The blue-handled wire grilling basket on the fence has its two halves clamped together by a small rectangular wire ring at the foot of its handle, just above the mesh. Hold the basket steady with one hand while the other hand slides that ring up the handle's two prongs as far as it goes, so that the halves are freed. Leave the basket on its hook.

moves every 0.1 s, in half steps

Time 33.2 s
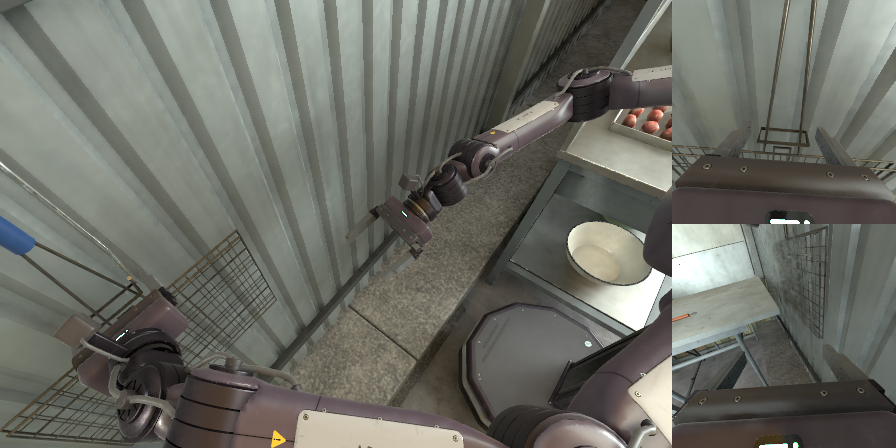C555 R499655332423534446446510584110e619623406 L410609294428531563566500575092e538593246

L506500500498500499518
L513498494
L522496487
L539498472
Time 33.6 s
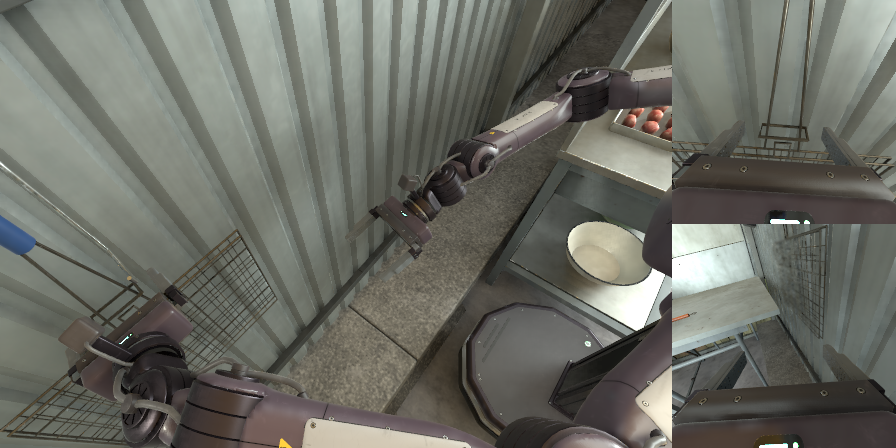C555 R499655332423534446446510584110e619623406 L413609292429532562566500575110e540593243

L553498459
L563496450
L569496446
L565498450
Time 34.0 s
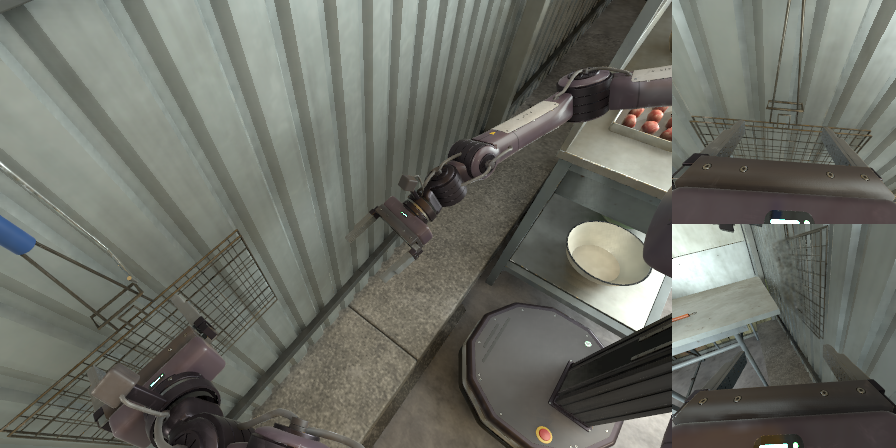C555 R499655331423534446446510584110e619623406 L426609280428532562565500576110e552590228

L556498458e542494465
L540498471
L524498484
L511500494500500500500
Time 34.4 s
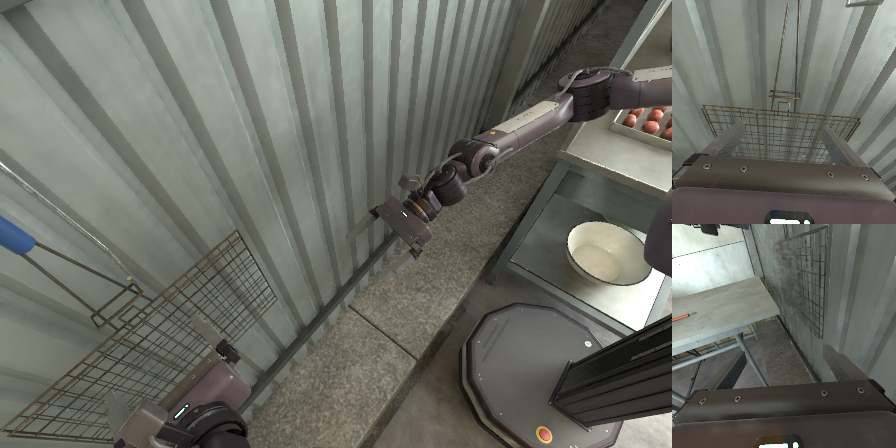C555 R499655332423534447446510584110e619623406 L433609274428532562566500575110e561589222

L505498498
hold
hold
hold
